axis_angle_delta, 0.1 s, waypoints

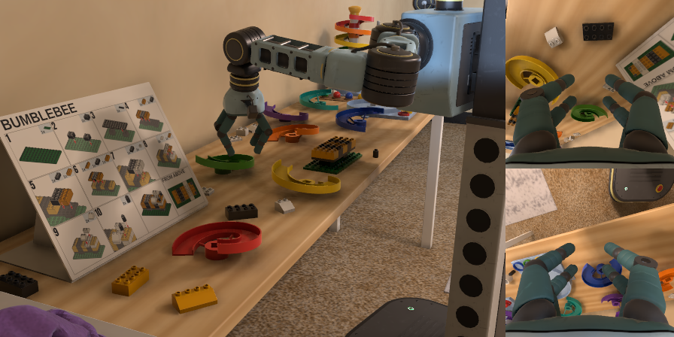R 307 -393 189, 2 1 -100, 0 100 1, 40, tips 18 -28 131, 19 28 131, -19 27 131, -19 -27 131. L 277 487 142, 16 -14 -98, 60 80 -1, 41, tips 19 29 131, 19 -29 131, -19 -28 131, -19 28 131. Base. Camera -571 1456 492, 62 -73 -30, -76 -65 0

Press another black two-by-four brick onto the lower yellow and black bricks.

right position: 0.1 -0.1 0.0; rotation: -0.22 0.35 0.91 0.3; gripper: 4.0; thumb: 0.0 -0.1 0.1; index: 0.0 0.1 0.0; middle: 0.0 0.0 0.0; ring: 0.0 0.0 0.0
left position: -1.8 3.2 -3.1; rotation: 0.24 0.24 -0.94 1.7; gripper: 4.1; thumb: 0.0 0.0 0.0; index: 0.0 -0.1 0.0; middle: 0.0 0.1 0.0; ring: 0.0 0.0 0.0
base: 0.0 0.0 0.0
